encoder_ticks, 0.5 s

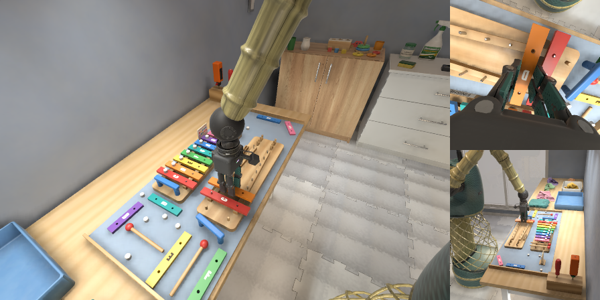R joints 136 -3 20 114 -28 -26 35, 641 -38 76, 0 0 -100, -13 99 0, 25. Torso joints 591. Base. Camera 371 293 581, 50 -58 -64, -78 -62 -5
3594,2014,2274,3349,1732,1756,2444,25,591,0,0,2048

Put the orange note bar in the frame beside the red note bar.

3582,2008,2268,3345,1730,1768,2445,18,591,0,0,2048
